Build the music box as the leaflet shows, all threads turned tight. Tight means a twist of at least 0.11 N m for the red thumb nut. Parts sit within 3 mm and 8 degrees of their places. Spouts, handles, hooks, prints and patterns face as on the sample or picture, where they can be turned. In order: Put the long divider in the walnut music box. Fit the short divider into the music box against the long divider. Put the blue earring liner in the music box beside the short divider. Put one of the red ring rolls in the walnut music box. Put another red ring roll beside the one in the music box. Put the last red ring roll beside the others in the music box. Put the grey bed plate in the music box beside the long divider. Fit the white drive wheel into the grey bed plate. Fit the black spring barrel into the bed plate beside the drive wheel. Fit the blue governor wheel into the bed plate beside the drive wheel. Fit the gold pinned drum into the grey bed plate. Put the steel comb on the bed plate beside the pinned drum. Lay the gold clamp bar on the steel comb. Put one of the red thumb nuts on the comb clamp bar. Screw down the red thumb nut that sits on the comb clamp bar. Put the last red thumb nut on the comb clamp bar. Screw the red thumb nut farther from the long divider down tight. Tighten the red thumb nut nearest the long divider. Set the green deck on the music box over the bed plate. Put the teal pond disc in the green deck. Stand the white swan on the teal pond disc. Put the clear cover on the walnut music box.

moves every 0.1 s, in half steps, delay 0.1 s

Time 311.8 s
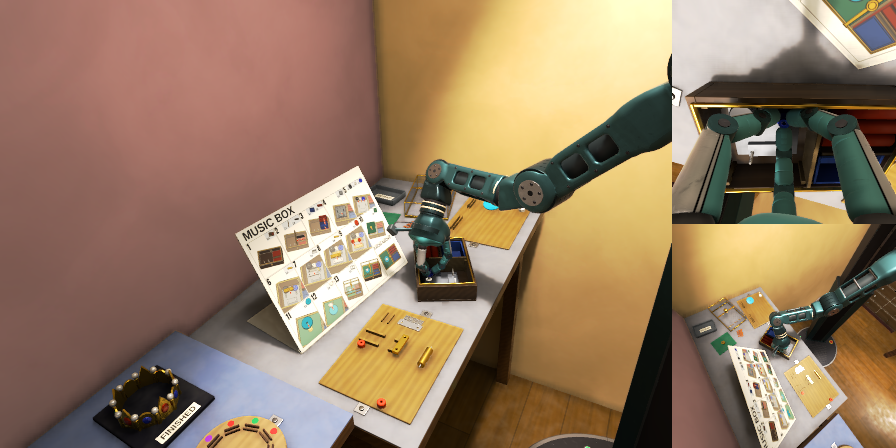C529 R541678497498600503556498583011t500486652i511506651m487507652e591607458

R496466500
R497462499t500499500i502501501
R502462499t500498500i499500500m499500500
R502468499m499501501
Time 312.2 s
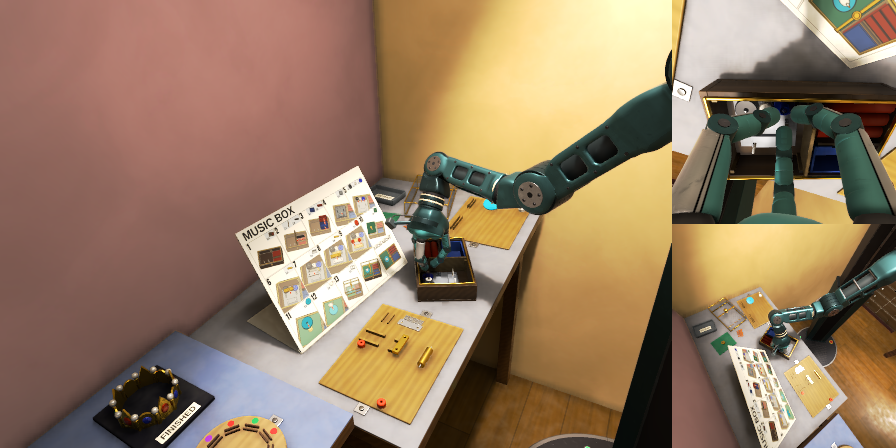C529 R540671497498600503555499583014t500486652i515509652m487507652e591608458

R502478499
R500490500
hold
hold
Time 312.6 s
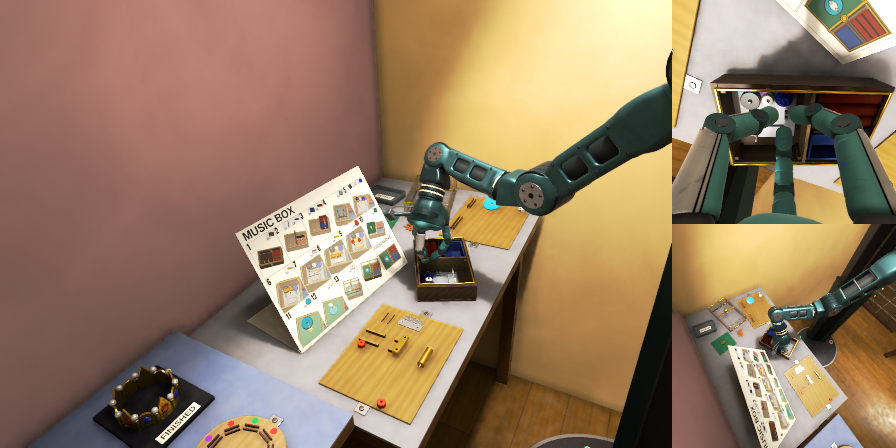C529 R541667497498600503555499583015t500484652i514508652m486508653e591608457

R499500485500502500500t500494501i505503501m495503500
R496500465500506500500t500488501i510506501m490506500
R492500439500512500500t500483500i514508500m486508500
R488500415498516501500t500483500i515509500m485509500
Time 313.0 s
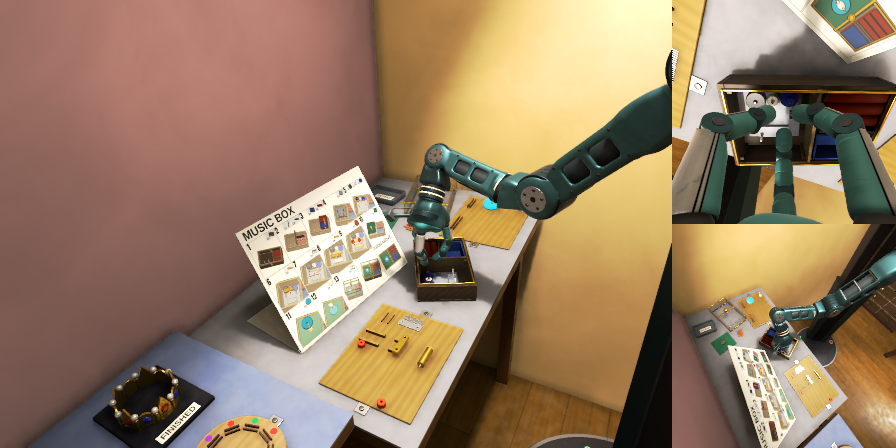C529 R540667493498600503558499582030t500476653i520511653m480511653e593612452

R488500398498520501500
R487500390497522499500
R488500387497522499500
R489500389497522499500
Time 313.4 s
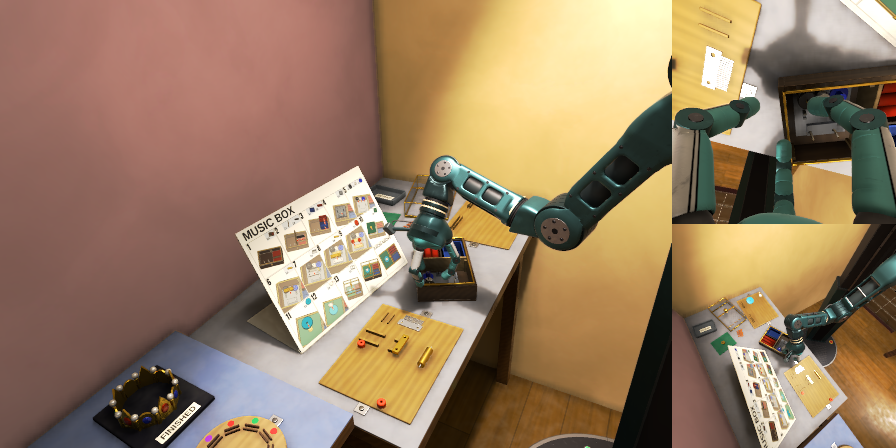C529 R537667471499600502569499572058t500462653i532519653m468519653e598621436

R488502387498524501500
R486504388498524501500
R486506388497522499500
R487508390497522499500
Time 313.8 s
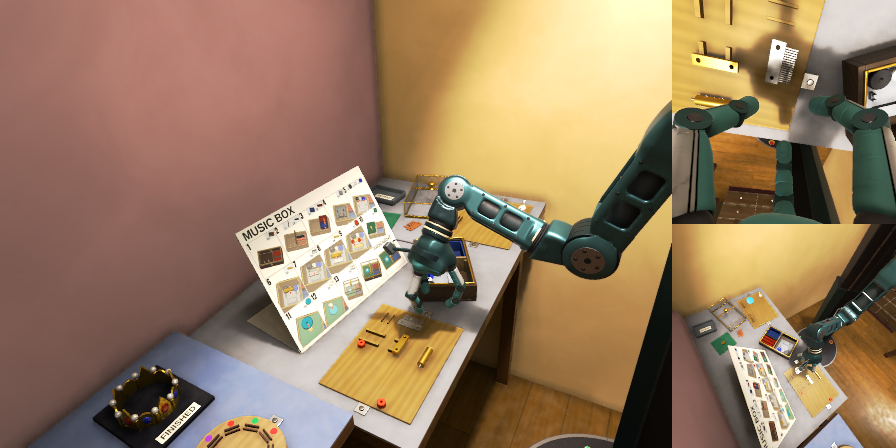C529 R535668448500600501580500560059t500462653i533519653m467519653e605626423

R489510402498520501500
R491512418498516501500
R494508445498510501500
R496504467498506501500
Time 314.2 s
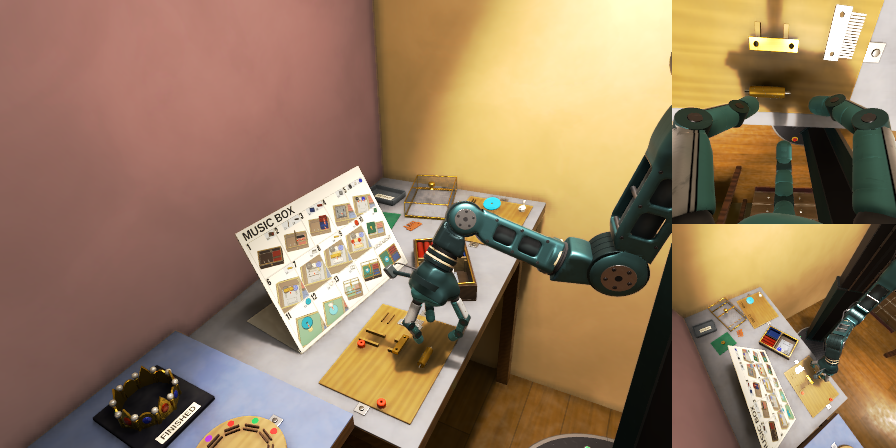C529 R532670428500600501587500549059t500462653i533519653m467519653e609628417

R498502488
R499502496
hold
hold
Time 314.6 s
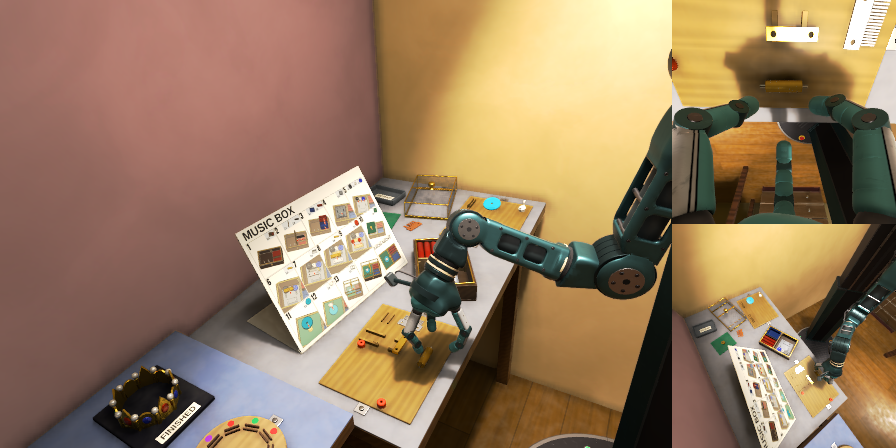C529 R532670425500600500588500547059t500462653i533519653m467519653e609628416

R500512500
R500524500500502500500
R500538500
R498542501
